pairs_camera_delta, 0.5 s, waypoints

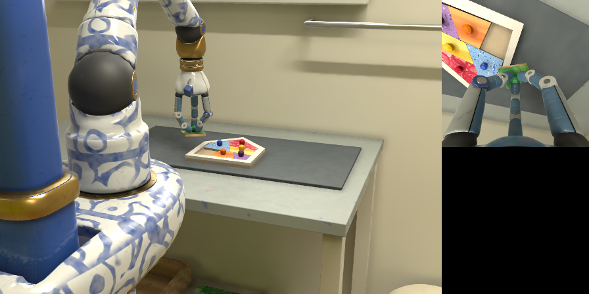R -71 -54 1407, 1 95 32, -84 -16 52, 9, tips 0 -13 146, 11 6 146, -11 6 146. Base. Camera 1240, -1 -95 -31

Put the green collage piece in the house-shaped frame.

position x=+28 y=+16 z=-45 rotation rx=-0.9 ry=-37.3 rz=-12.5 grip=-9 thumb thumb_x=+0 thumb_y=+16 thumb_z=-8 index index_x=-19 index_y=-11 index_z=-13 middle middle_x=+19 middle_y=-12 middle_z=-13 | base forward=+0 left=+0 turn_left=+0.0
